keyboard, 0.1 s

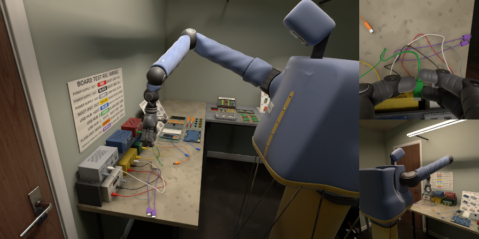R -130 511 866, -2 100 -9, -22 -9 -97, 5, tips 0 -16 160, 15 8 161, -15 14 161. Base. Camera 739, 2 38 92, 100 -5 0

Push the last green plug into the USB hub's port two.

> a15 f11 s17 q1 x5
